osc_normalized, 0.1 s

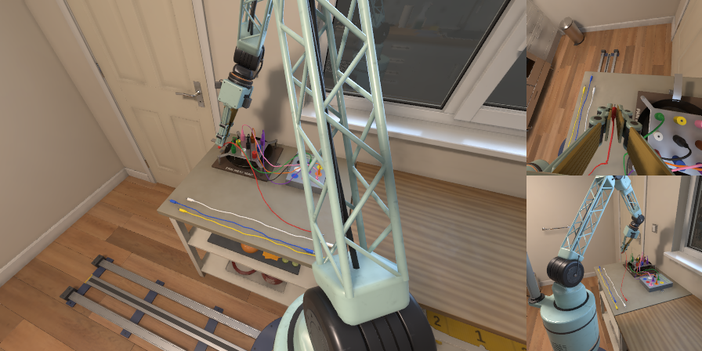R 778 -95 1019, 3 42 -91, 60 -73 -32, 10. Base. Camera 48 166 1560, 60 -38 -71, -54 -84 0

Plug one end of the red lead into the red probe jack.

[0.003, -0.122, 0.032, -0.127, 0.112, 0.028, 1.00, 0.000, 0.000, 0.000]
